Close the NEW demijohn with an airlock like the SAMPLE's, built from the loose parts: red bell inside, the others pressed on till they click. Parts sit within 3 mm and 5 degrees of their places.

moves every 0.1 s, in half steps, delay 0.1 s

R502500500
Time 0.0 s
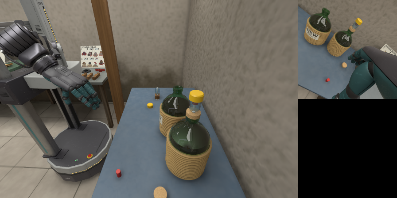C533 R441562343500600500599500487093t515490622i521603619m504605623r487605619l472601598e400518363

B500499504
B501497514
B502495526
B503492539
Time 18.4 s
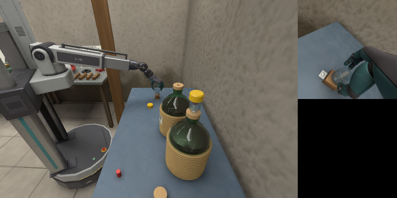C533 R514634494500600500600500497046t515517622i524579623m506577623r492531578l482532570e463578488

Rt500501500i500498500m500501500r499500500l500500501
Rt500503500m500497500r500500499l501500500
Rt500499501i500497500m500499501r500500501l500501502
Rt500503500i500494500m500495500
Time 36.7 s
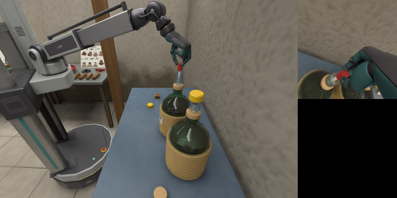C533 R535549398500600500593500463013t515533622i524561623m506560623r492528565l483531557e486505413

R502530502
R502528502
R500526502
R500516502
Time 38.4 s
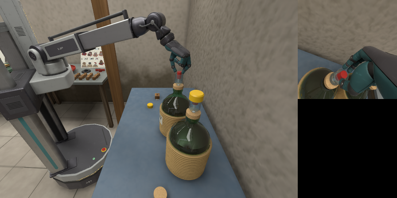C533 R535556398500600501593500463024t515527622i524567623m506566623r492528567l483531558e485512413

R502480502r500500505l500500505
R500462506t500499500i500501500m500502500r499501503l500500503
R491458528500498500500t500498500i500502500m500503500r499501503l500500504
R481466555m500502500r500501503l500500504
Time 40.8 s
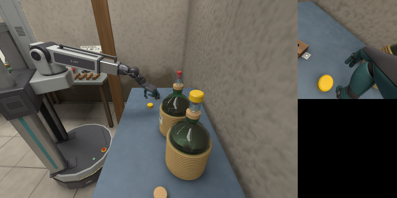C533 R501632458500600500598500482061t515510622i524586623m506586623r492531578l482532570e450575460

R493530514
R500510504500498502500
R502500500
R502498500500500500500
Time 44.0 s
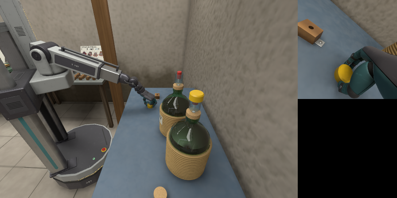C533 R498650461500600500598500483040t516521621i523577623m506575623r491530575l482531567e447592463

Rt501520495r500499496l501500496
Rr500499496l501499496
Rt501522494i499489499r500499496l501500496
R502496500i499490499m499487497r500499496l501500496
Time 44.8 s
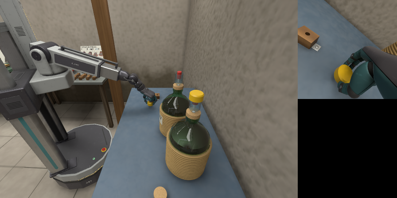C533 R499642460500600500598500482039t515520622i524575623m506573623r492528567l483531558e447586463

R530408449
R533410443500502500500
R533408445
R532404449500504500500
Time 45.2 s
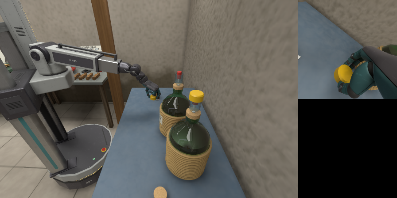C533 R505622448500600500598500481039t515520622i524575623m506573623r492528565l483531556e453570454

R528404455
R526400459
R524398463500504500500
R522396465
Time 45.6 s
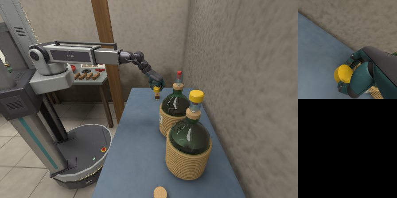C533 R511600438500600500598500479039t515520622i524575623m506573623r492528565l483531556e458552446

R520398467498502500500
R522398467498504500500
R524398465
R526398461500502500500
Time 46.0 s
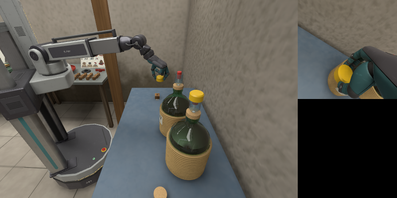C533 R515577431500600500597500476039t515520622i524575623m506573623r492528565l483531556e463533440

R528406455500502500500
R532410447500504500500
R541420438
R545432426500502500500
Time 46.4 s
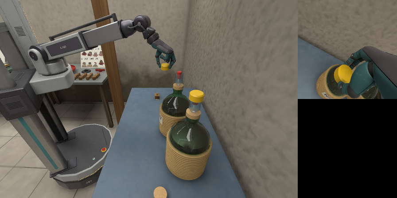C533 R522556420500600500597500474039t515520622i524575623m506573623r492528565l483531556e470514431

R552452416
R552476416500502500500
R543496432
R530512453
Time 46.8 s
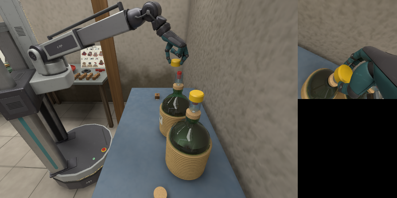C533 R532548402499600501596501473039t515520622i524575623m506573623r492528565l483531556e482504416

R515512479
hold
hold
hold
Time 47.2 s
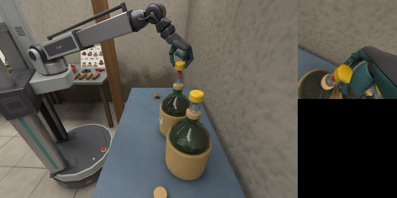C533 R535549397500600501596500473039t515520622i524575623m506573623r492528565l483531556e485506410

hold
hold
hold
R502500504
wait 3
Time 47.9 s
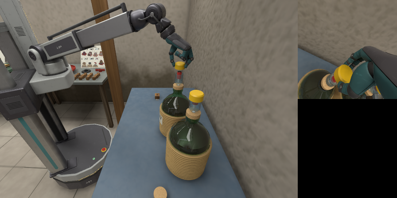C533 R535549398500600500596500473039t515520622i524575623m506573623r492528565l483531556e485506410

R502516502496500500500t502527492i498486498m500484495r500501498
R502534502494500500500t502529491m500483494
R502536502t503531490i498484497m500482494
R500530502498500500500
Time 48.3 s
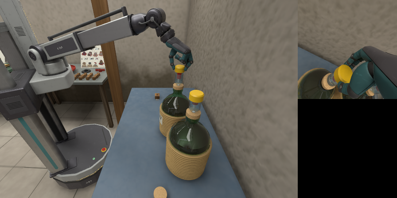C533 R535554398500600498596500473039t515520622i523575623m507573623r492529564l483531556e485509411

R500528502
R500528502
R500522502
Rt503532489i499486498
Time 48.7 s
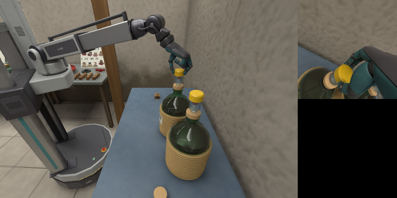C533 R535558398501600497596499473039t515520622i523575623m507573623r492529564l483531556e485514412

hold
hold
R502504502
R502494502
R502494502
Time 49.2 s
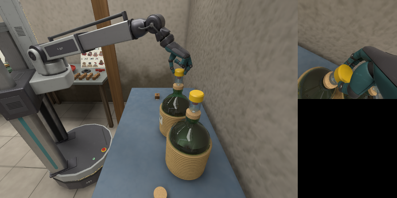C533 R535558398500600497596499473039t515520622i524575623m507573623r492529564l483531556e485514412

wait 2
R502498502
R500500502t502524493i499489499m499486496
Rt501509499i500496500m500495499r500500499
R502500502t500499500i500501500m500501500r500500501
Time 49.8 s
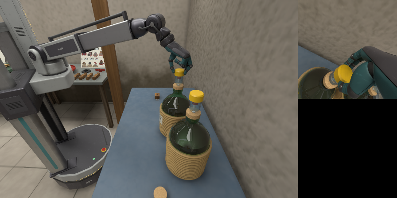C533 R535558397500600497596499473039t515520622i524575623m507574623r492529564l483531556e485513411

Rr499500500
Ri500501500m500501500r500500499
Rt500500499i500501500m500501500r500500499
Rt500498500i500503500m500503500
Rt500495500i500505500m500506500r500500503l500500503
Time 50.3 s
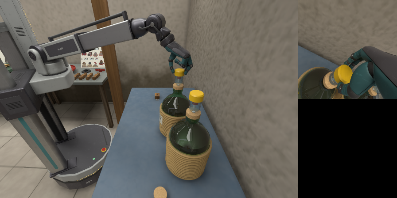C533 R535558397500600497596499473044t515517622i524577623m507576623r492529565l483531556e485513411

Rt500496500i500504500m500504500r499501507l500500505
R500500502t500499500i500501500r499501505l499501510
R500496502l500500506
R500476502r500501503l500500506
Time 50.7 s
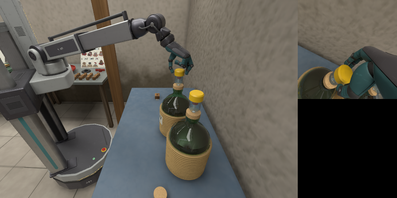C533 R535558398500600497596499473052t515514622i524581623m507580623r491530571l482531563e485513411

R498452504t500498500i500502500m499503500r500501503l500500505
R486432507t500496500i500504500m499504500r500501503
R467424515t500498500i500502500m500502500r500501503
R447424522502502500500t500496500i500504500m500504500l501501502
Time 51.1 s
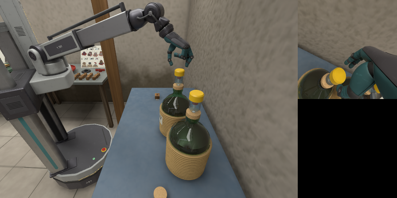C533 R533546398500600497596499473056t515512622i524583623m506583623r492531575l482531568e484505412

R433434525t500498500i500502500m500502500r500500502
R421458528502500500500t500495500i500505500m500505500l500501502
R416486532504498502500t500495500i500504499m500505499
R435512525l500501501
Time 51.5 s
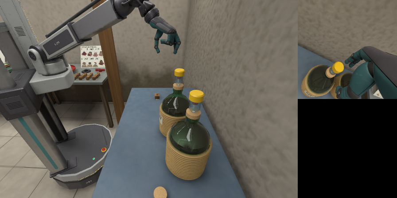C533 R517534404501600499596499473064t515508622i524588623m506587623r492531578l482532570e470494417

R459524516m500502500
R484520509
hold
R502502502
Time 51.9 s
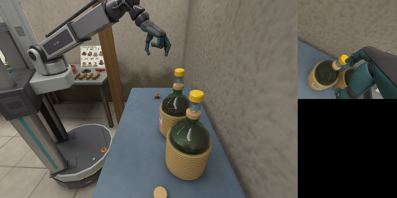C533 R509538407500600500596500473070t515505622i524590623m506590623r492531578l482532570e460497419

hold
hold
hold
hold
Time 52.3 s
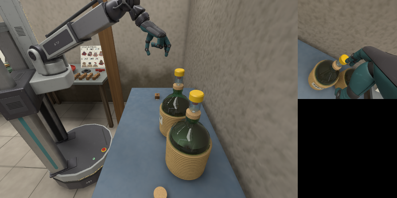C533 R509538407500600500596500473070t515505622i524590623m506590623r492531578l482532570e460497419

hold
hold
hold
hold
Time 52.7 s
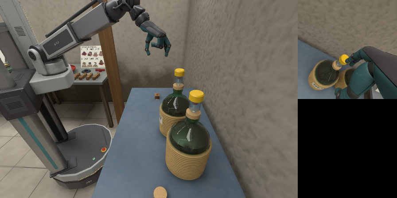C533 R509538407500600500596500473070t515505622i524590623m506590623r492531578l482532570e460497419

done
